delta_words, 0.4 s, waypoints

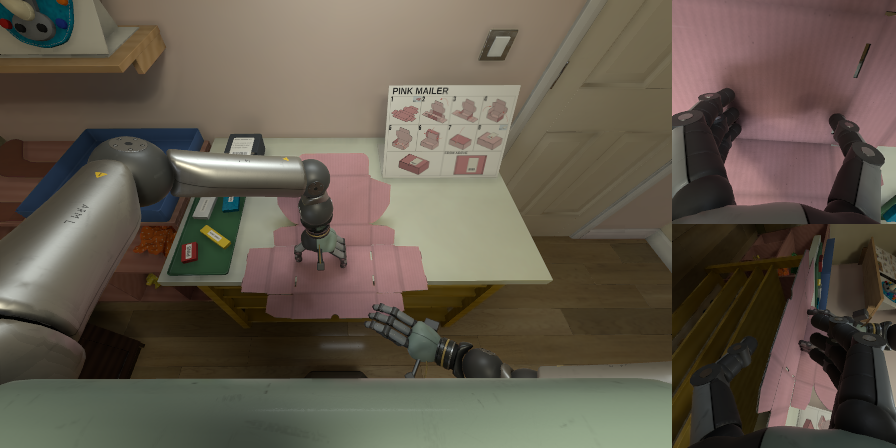R 104 686 178, -82 34 47, -30 -94 16, 62, tips 0 -41 145, 23 39 146, 0 38 146, -23 39 146. L -44 692 366, 0 100 0, -100 0 -2, 107, tips 0 64 145, 23 -62 146, 0 -60 146, -23 -60 146. Base. Head 0 55. Camera 711, 0 82 57, 100 0 0

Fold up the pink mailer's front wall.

R left 50 down 4 away 35 tipaway 0 close 2t500502500i500499500m500499500r500499500 L left 2 down 11 near 1 tipaway 0 close 2t500496501i500501501m500499500r500498500 B500500500 E499500
